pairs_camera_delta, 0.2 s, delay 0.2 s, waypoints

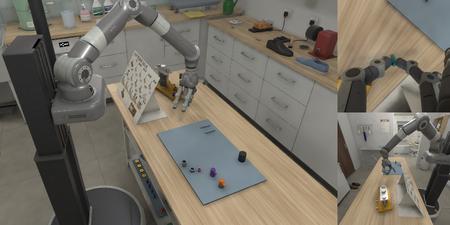R 112 -68 1577, -3 86 51, -54 42 -73, 8, tips 0 -17 175, 30 107 171, 0 14 177, -30 98 175. Base. Camera 936, 0 -82 -57

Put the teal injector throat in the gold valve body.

position x=-14 y=-35 z=+48 rotation rx=+1.1 ry=-0.9 rz=-1.5 grip=-8 thumb thumb_x=+0 thumb_y=+16 thumb_z=-7 index index_x=+0 index_y=+0 index_z=+0 middle middle_x=+0 middle_y=-24 middle_z=-11 ring ring_x=+0 ring_y=+0 ring_z=+0 | base forward=+0 left=+0 turn_left=+0.0
